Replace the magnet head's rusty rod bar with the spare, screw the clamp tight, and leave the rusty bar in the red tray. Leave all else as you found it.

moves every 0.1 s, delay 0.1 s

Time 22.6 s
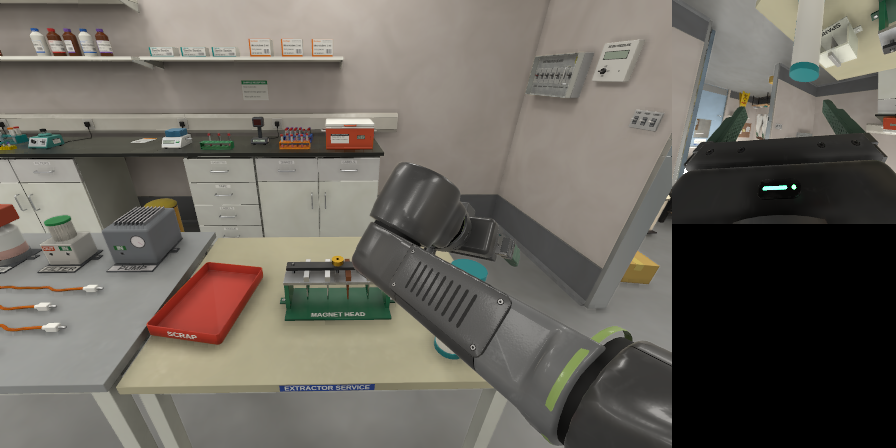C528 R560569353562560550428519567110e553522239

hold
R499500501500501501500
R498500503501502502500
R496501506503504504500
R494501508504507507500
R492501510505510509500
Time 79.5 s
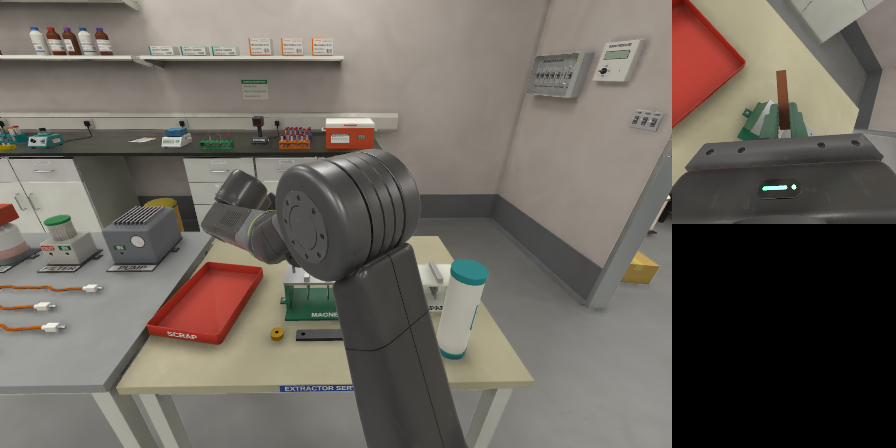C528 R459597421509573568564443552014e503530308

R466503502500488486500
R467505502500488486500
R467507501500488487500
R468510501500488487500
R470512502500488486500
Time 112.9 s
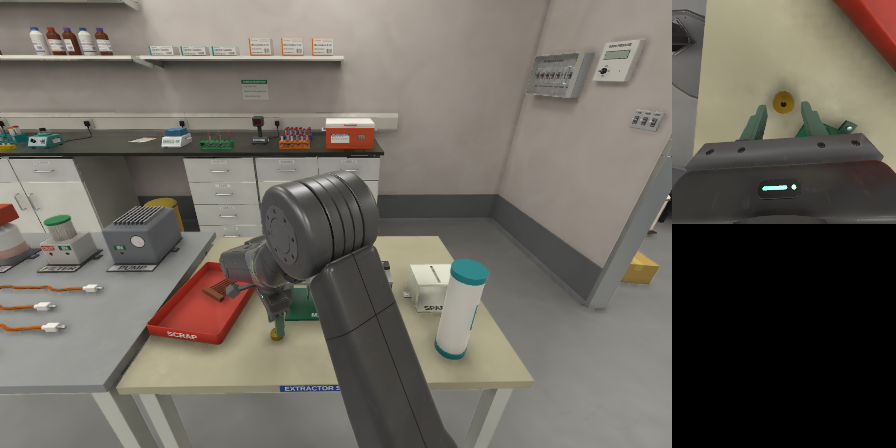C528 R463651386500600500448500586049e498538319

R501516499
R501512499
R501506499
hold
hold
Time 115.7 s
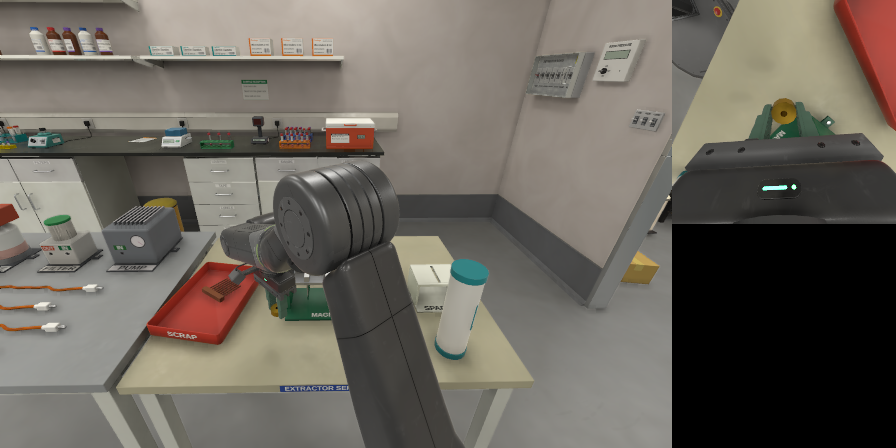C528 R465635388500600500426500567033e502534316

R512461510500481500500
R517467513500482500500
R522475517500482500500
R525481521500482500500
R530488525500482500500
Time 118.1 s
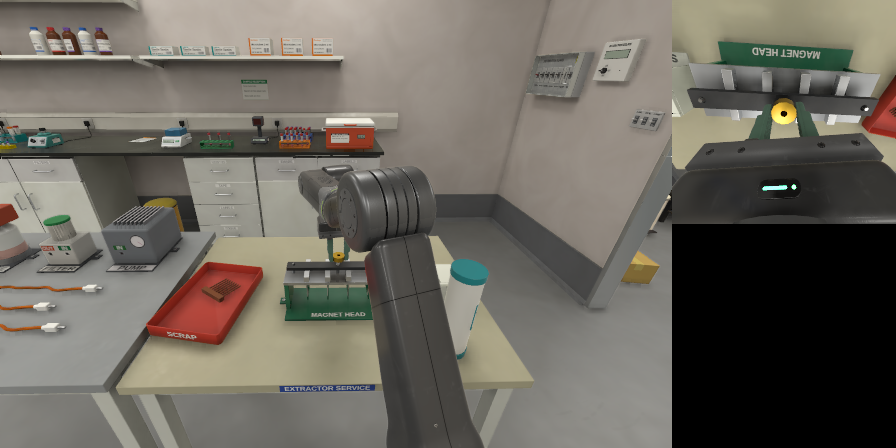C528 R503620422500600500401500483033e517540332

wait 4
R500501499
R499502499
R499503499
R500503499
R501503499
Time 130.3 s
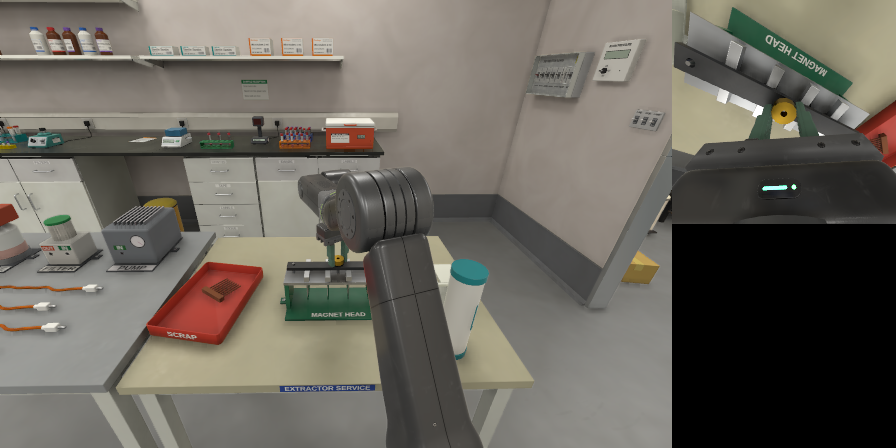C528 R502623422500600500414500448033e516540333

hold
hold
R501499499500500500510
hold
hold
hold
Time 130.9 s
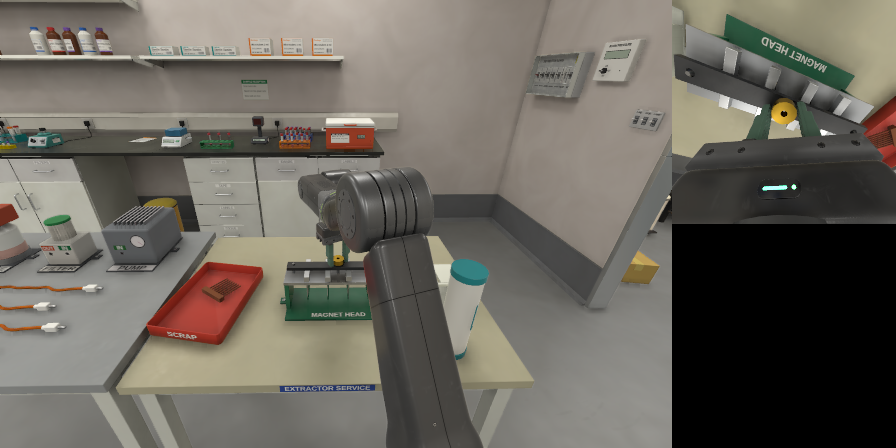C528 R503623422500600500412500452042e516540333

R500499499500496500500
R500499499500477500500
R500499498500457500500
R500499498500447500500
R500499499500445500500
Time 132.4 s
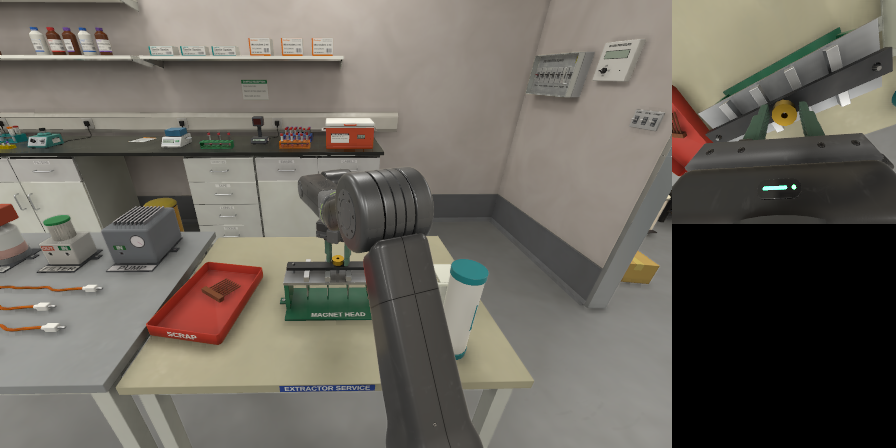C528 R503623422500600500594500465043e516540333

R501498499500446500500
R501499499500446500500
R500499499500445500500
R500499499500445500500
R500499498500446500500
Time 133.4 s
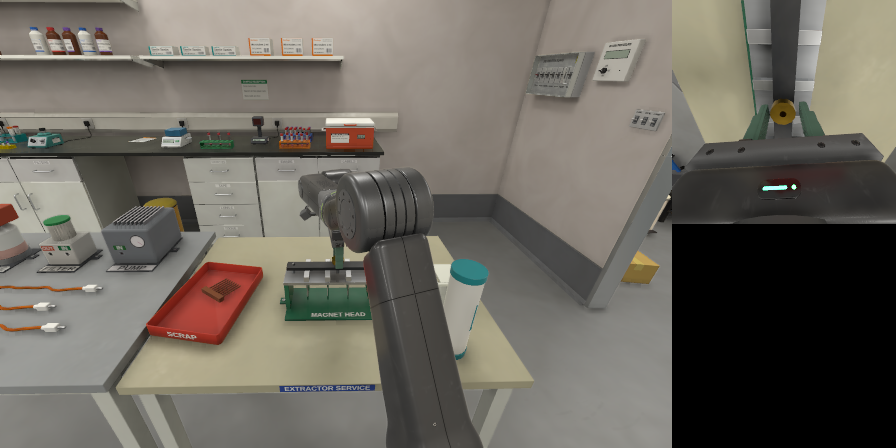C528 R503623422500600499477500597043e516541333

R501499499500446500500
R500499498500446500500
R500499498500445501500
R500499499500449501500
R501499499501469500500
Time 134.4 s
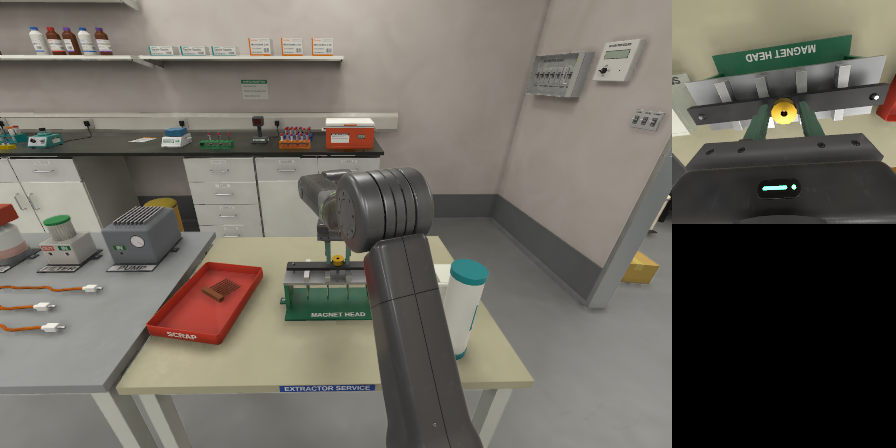C528 R503623422500600500400500502043e516541333

R501499499500500500460
hold
hold
R500499499500504500500
R500499499500523500500
R500499499500544500500
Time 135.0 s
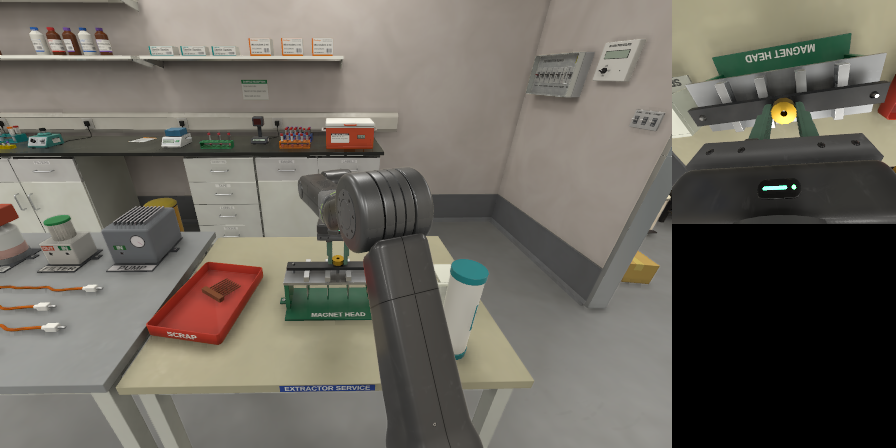C528 R503623422500600500400500509033e516541333

R500499499500553500500
R500499499500554500500
R500499499500554500500
R499499499500554500500
R499499499500555500500
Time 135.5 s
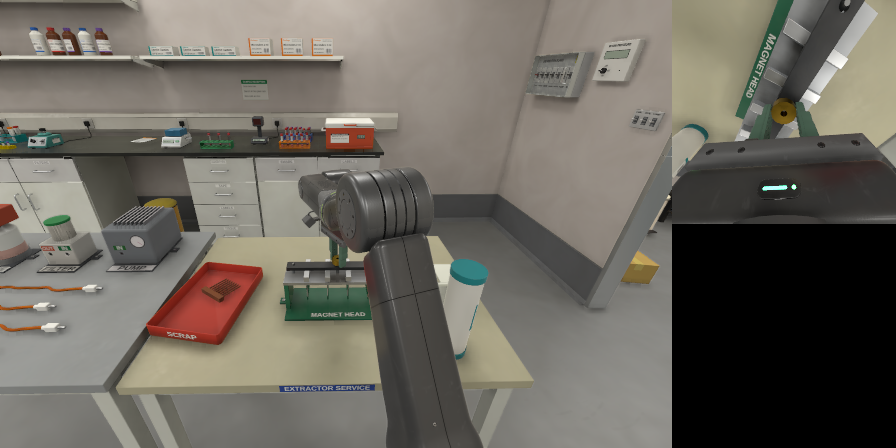C528 R503623422500600500452500588033e516541333

R499499499500555500500
R499499500500554500500
R499499500500554500500
R499499500500555500500
R499499501500555500500
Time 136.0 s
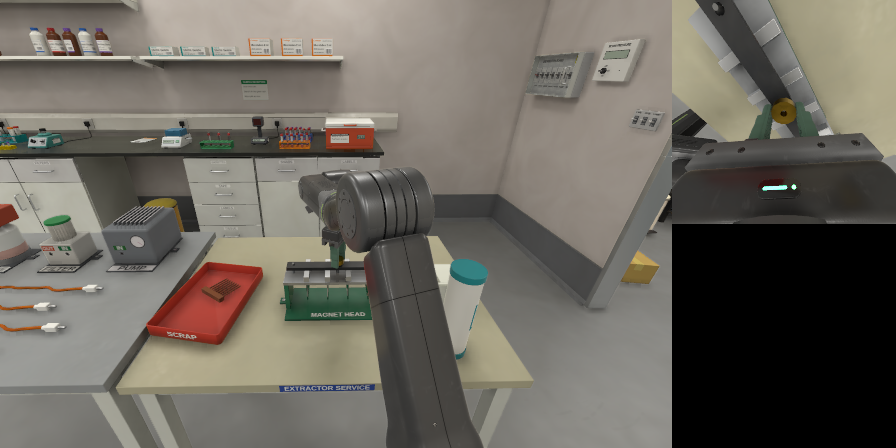C528 R503623422500600500542500591033e516540333

R499499501500554500500
R499499501500554500500
R500499501500554500500
R500499501500555500500
R500499501500555500500
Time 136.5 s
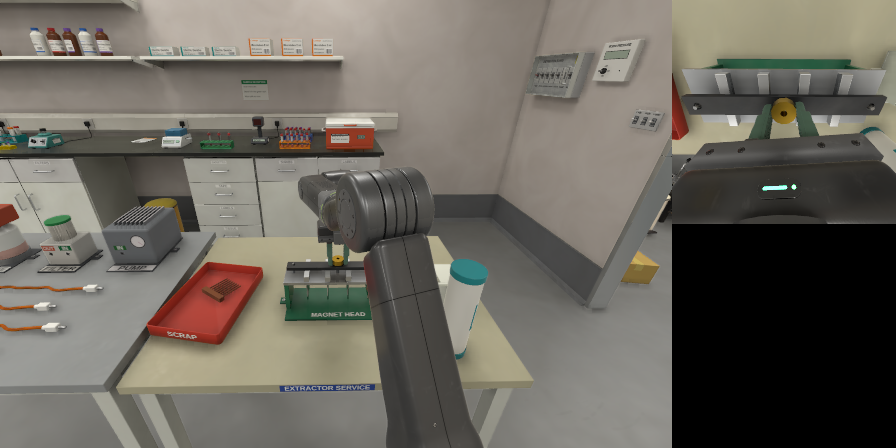C528 R503623422500600500600500501033e516540333

R500499501500554500500
R500499501500554500500
R501499501500555500500
R501499501500555500500
R501499501500554500500
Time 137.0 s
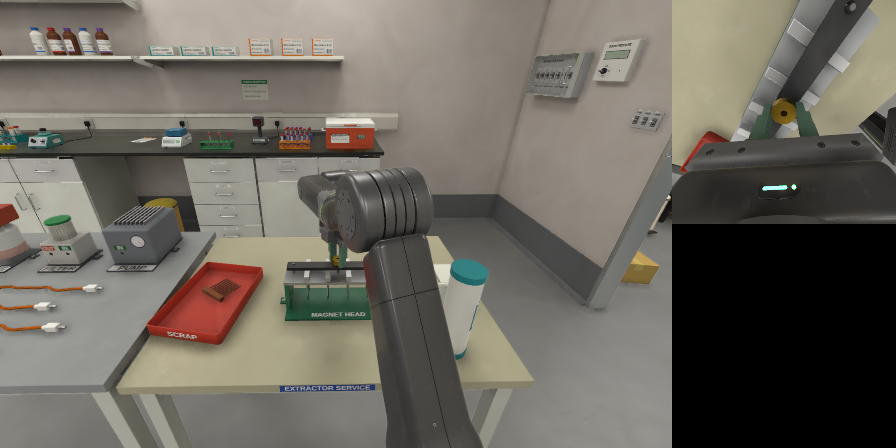C528 R502623422500600500552500415033e516540333

R501499501500554500500
R501499500500555500500
R502499500500555500500
R502499500500554500500
R502499500500554500500
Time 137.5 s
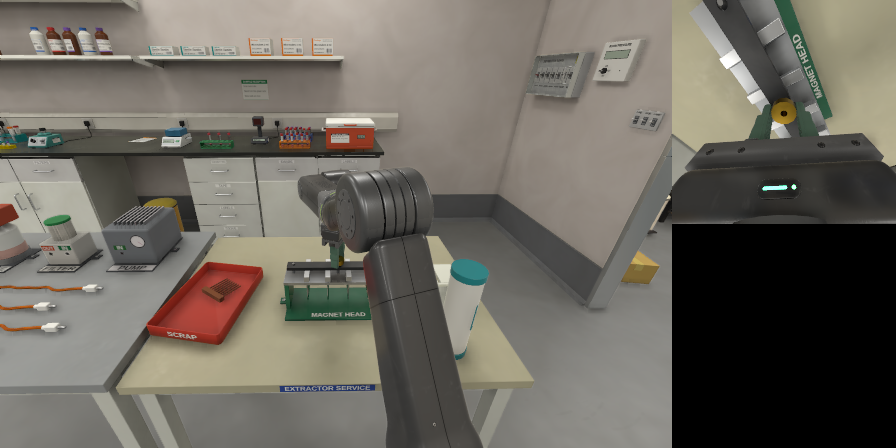C528 R502623422500600500454500411033e516540333

R501499499500551500500
R501499499500532500500
R501499499500511500500
hold
hold
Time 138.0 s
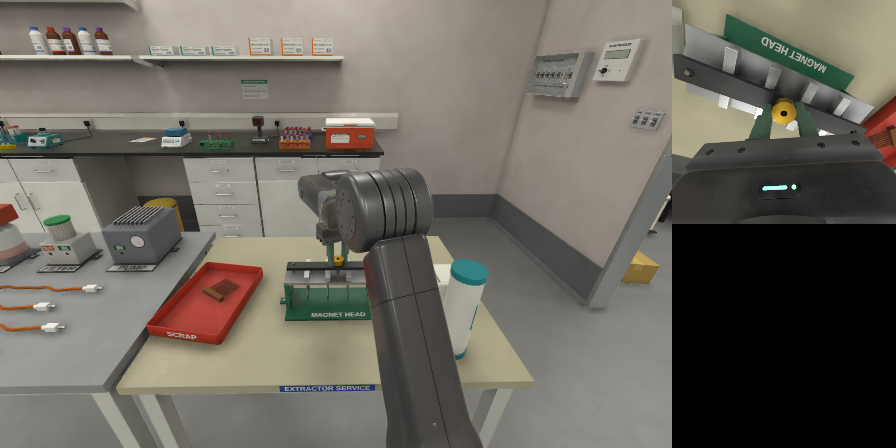C528 R503623422500600500412500452033e516541333

R501499499500500500510
hold
hold
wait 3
R500499499500488500500
R500499499500466500500
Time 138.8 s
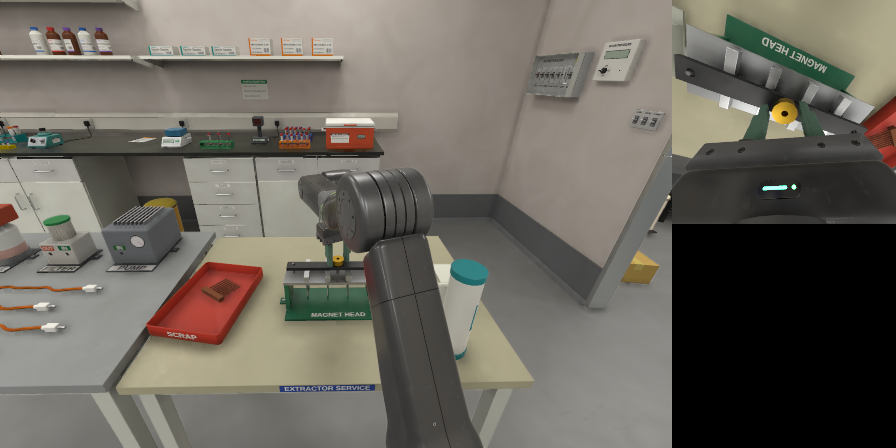C528 R503623422500600500412500452043e516541333

R500500498500451500500
R500500498500446500500
R500499499500445500500
R501499499500446500500
R501499499500446500500
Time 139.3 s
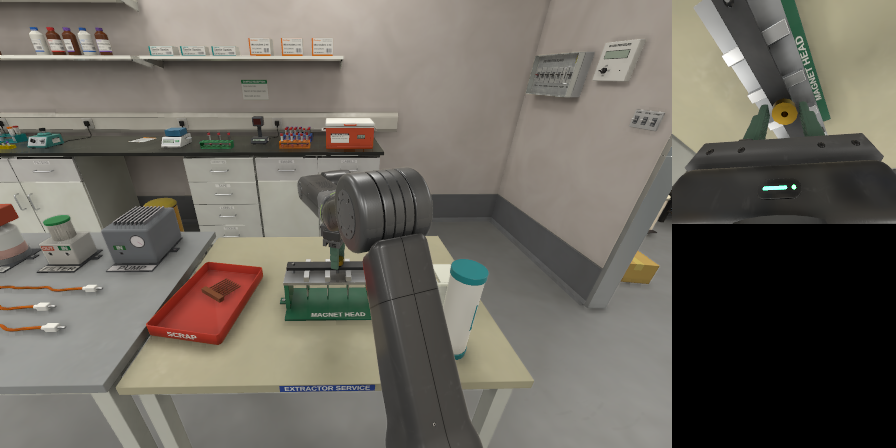C528 R503623422500600500478500402043e516541333

R500499499500445500500
R500499499500445500500
R500499499500446501500
R501499499500446501500
R501499499500446500500
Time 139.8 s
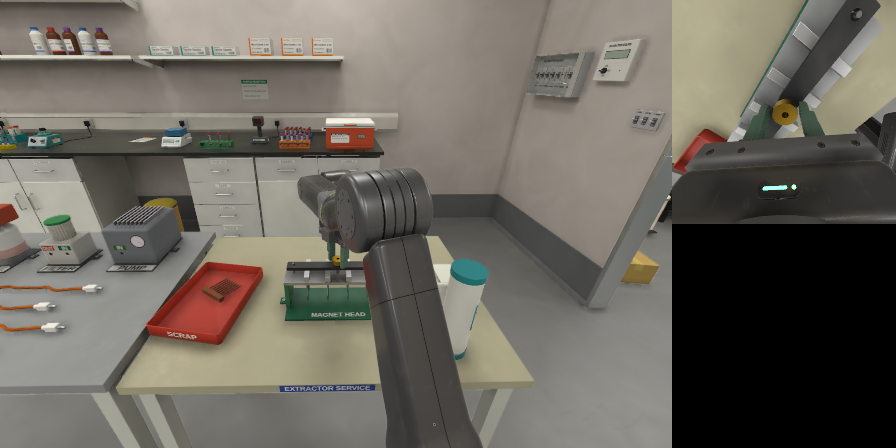C528 R503623422500600500572500431043e516541333

R500499498500445500500
R500499498500445500500
R500499499500446500500
R500499499500446500500
R500499499500446500500
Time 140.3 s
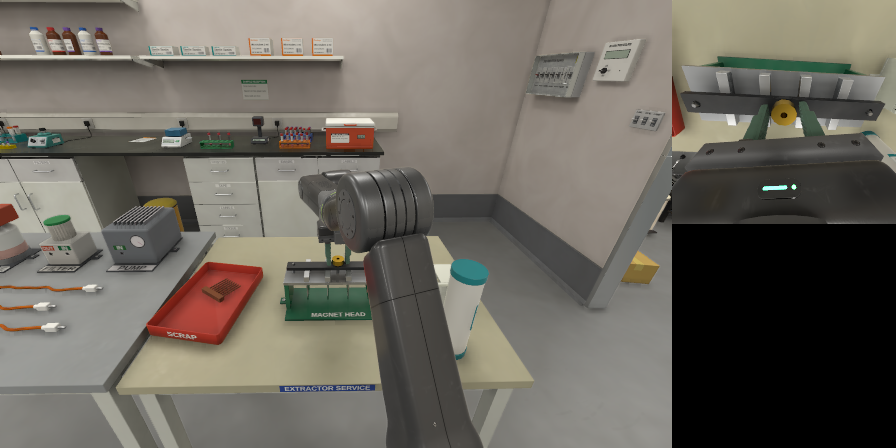C528 R503623422500600500597500526043e516541333

R501499498501445500500
R501499499501445500500
R500499499500446500500
R500499499500446500500
R500499499500445500500
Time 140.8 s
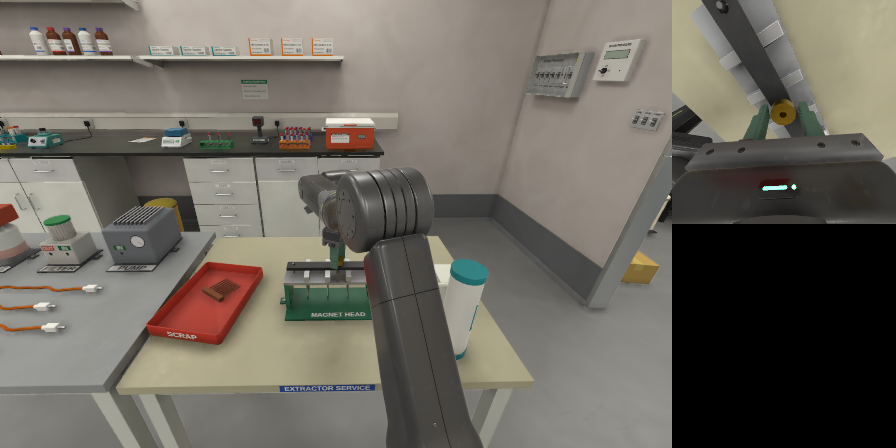C528 R503623422500600500527500596043e516541333

R501499498500445500500
R501499498500446500500
R500499499500446500500
R500499499500446500500
R500500499500446500500
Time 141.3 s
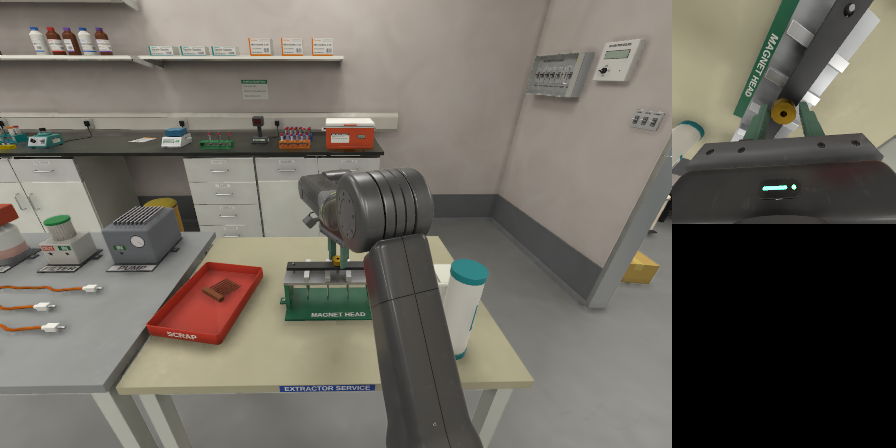C528 R503623422500600499440500580043e516541333

R501499499500445500500
R501499499500457500500
R500499499500480501500
hold
R501499499501500500500
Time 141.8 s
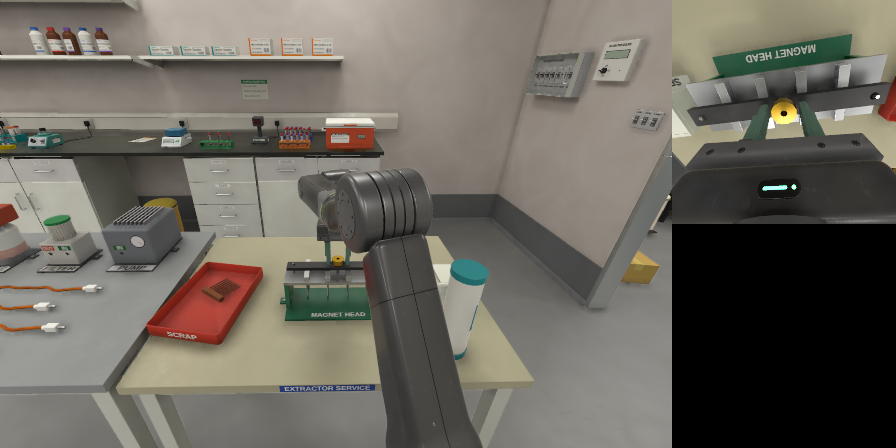C528 R503623422500600499400500502043e516541334

R501499498501500500460
R500499498500500500460
R500499499500500500460
hold
hold
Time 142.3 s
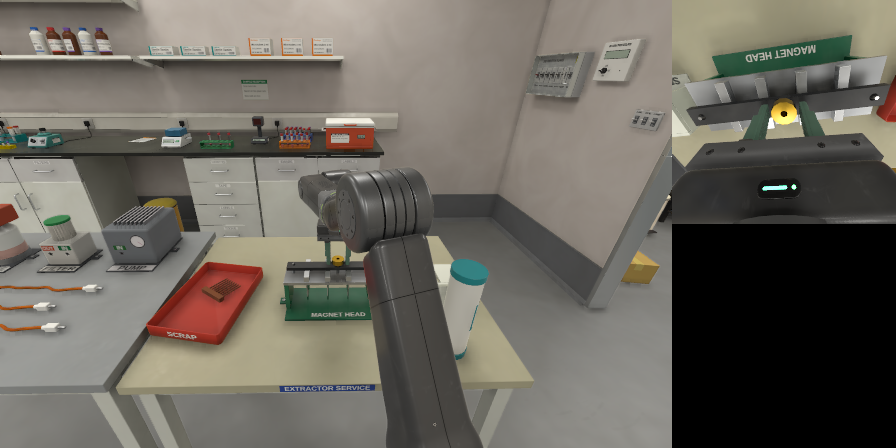C528 R503623422500600500400500502043e516541333

hold
hold
R500499499500500500460
hold
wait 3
R500499499500523500500
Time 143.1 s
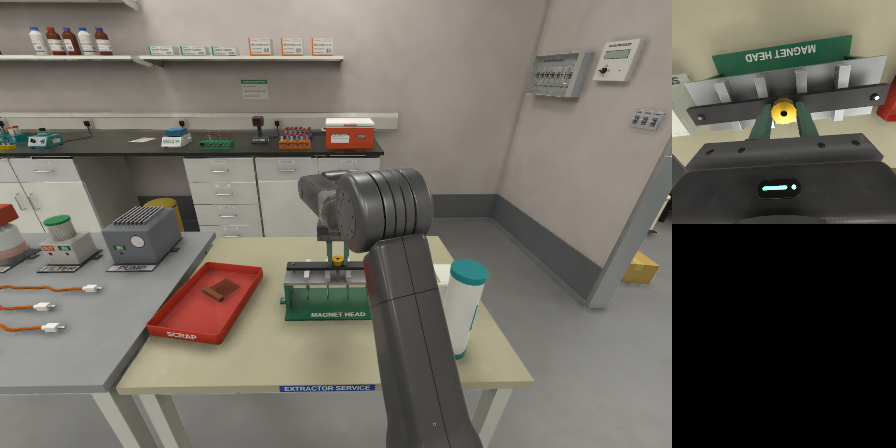C528 R503623422500600500400500502033e516541333

R500499499500545500500
R500499499500553500500
R500499499500553500500
R500499499500554500500
R500499499500554500500
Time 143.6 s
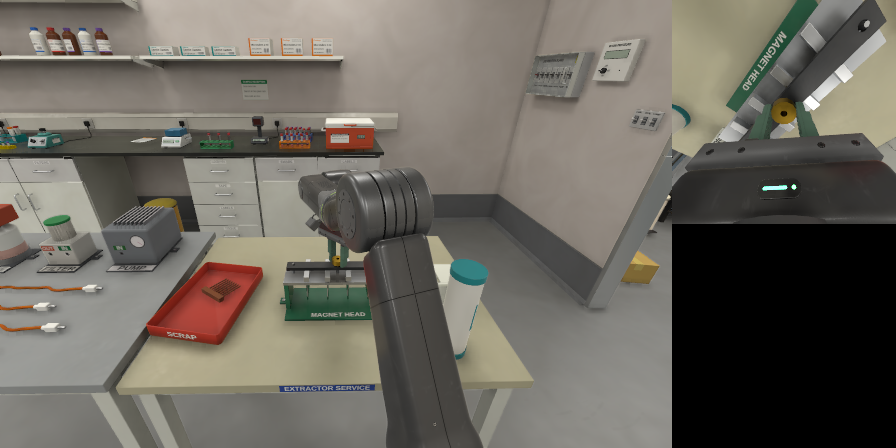C528 R503623422500600500434500575033e516541333

R499499499500554500500
R499499499500554500500
R499499500500554500500
R499499500500554500500
R499499500500554500500
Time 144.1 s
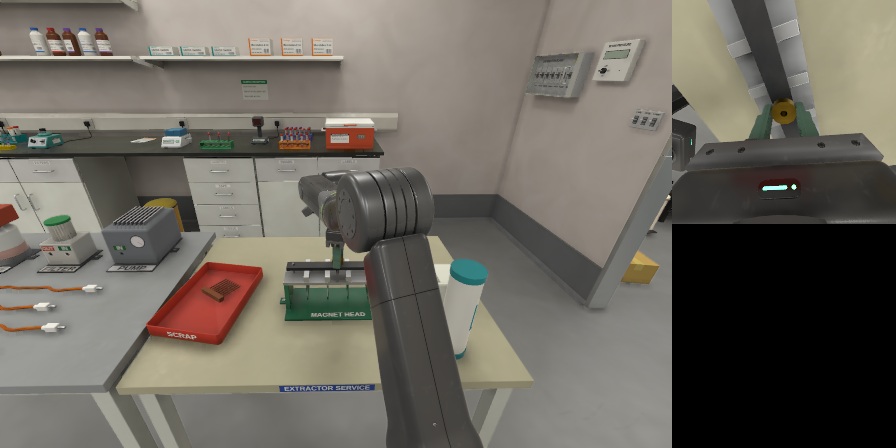C528 R503623422500600500529500596033e516540333

R499499500500553500500
R499499501500553500500
R499499501500554500500
R500499501500554500500
R500499501500554500500
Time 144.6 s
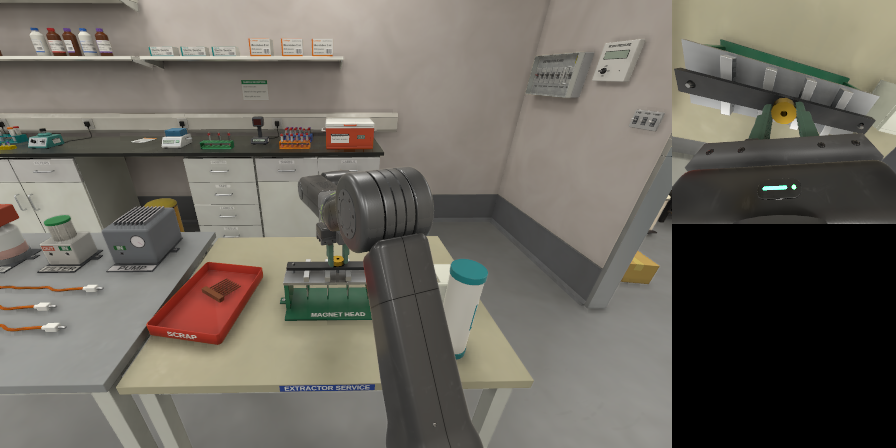C528 R503623422500600500596500527033e516540333

R500499501500554500500
R500499501500554500500
R500499501500554500500
R501499501500554500500
R501499501500554500500
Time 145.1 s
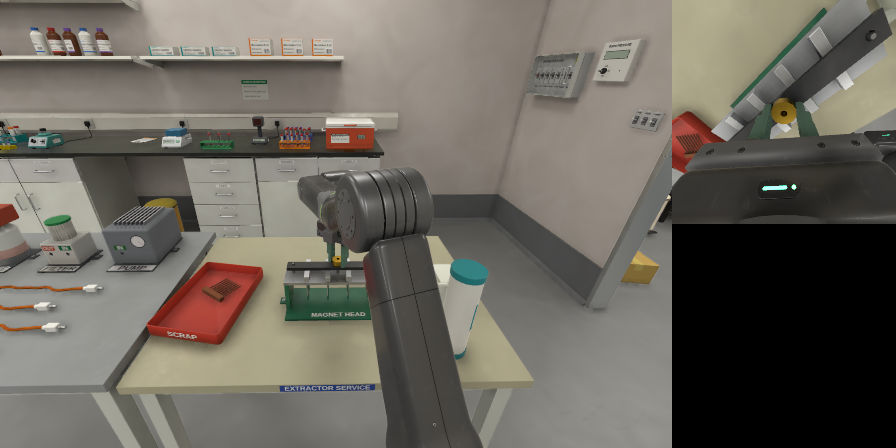C528 R502623422500600500574500433033e516540333

R501499501500554500500
R501499501500554500500
R501499500500553500500
R501499500500548500500
R501499500500542500500
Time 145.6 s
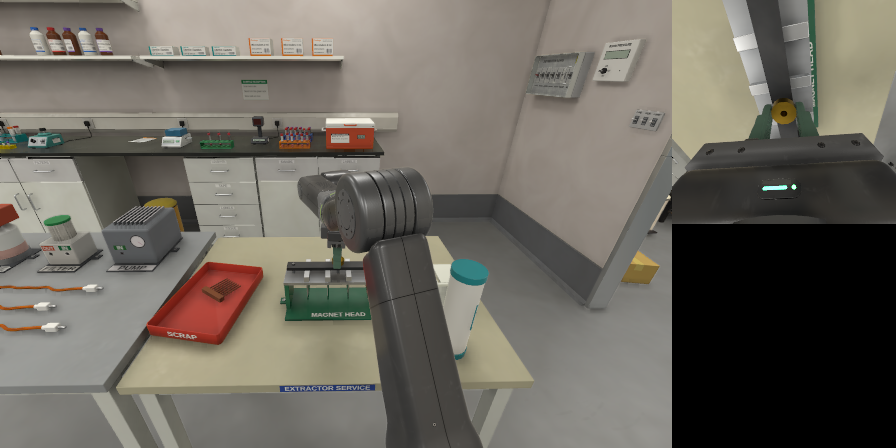C528 R502623422500600500494500400033e516541333

R501499500500535500500
R501499500500530500500
R501499499500527500500
R501499499500523500500
R501499499500515500500
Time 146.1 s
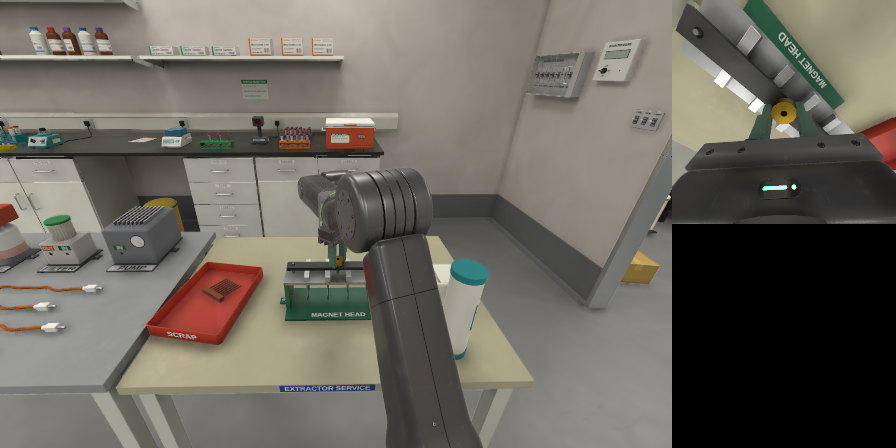C528 R502623422500600500434500425033e516541333

hold
hold
R501499499500503500510
hold
hold
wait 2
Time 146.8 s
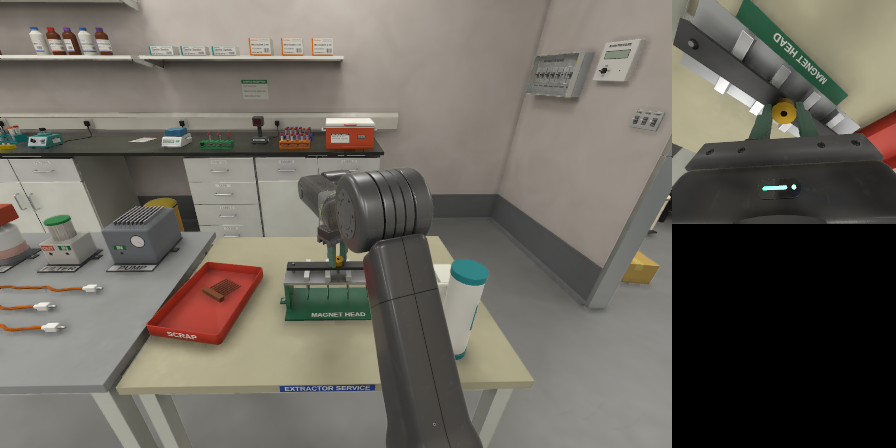C528 R503623422500600500429500430037e516541333

hold
R500500499500497500500
R500500499500479500500
R500499499501459500500
R500499499501450500500
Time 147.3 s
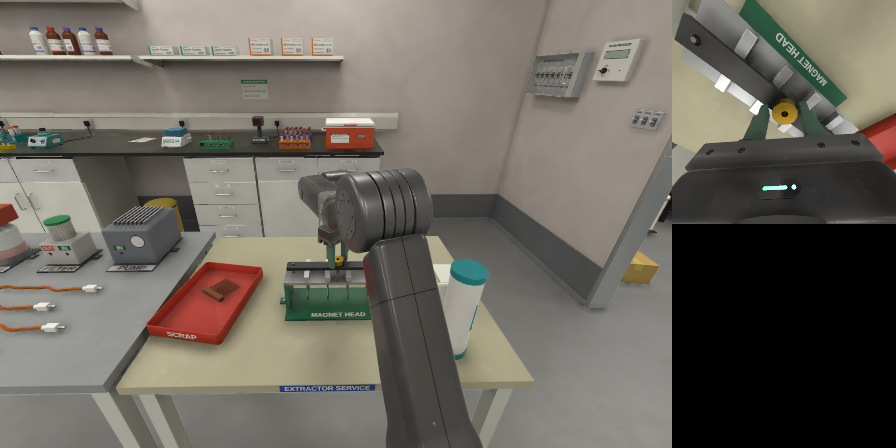C528 R503623422500600499438500422043e516541334

R501499498500448500500
R501499498500448500500
R500499499500448500500
R500499499500448500500
R500499499500452500500
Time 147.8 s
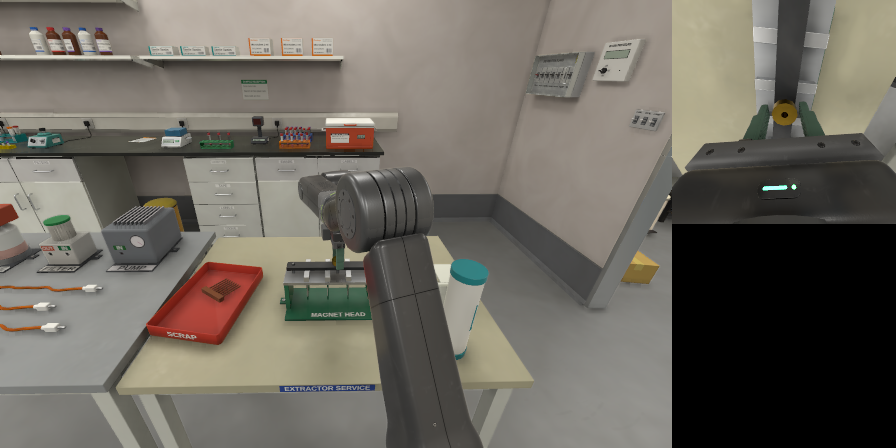C528 R503623422500600500519500402043e516540333

R501499499500470500500
R501499499500489500500
hold
R500499498500500500460
R500499498500500500460
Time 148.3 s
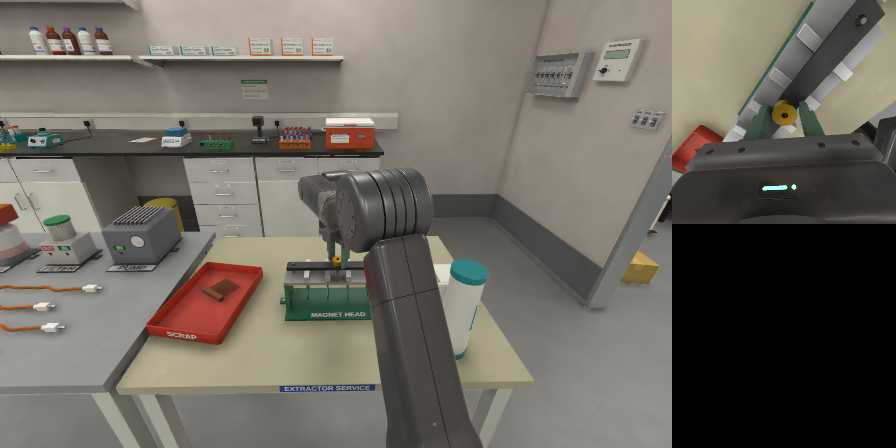C528 R503623422500600500569500428043e516541333

R500499499500500500460
R500499499500501500466
R500499500500502500500
R500499500500510500500
R500499500500520500500
